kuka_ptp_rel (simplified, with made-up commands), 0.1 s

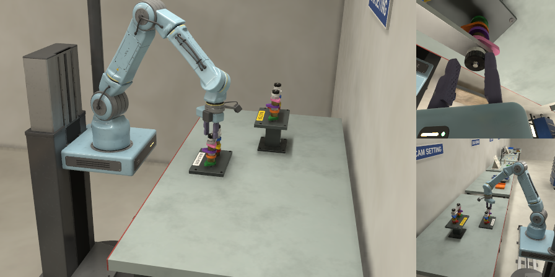R joints 18 24 0 109 -14 54 95, 501 -143 138, 0 0 -100, 79 -61 0, 36. Torso joints 511. Base. Camera 790 -1773 783, -17 91 -37, 98 20 2

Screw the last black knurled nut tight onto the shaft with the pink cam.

PTP_REL {A1 -0.02, A2 0.02, A3 -0.07, A4 -0.23, A5 -0.03, A6 0.23, A7 0.08}
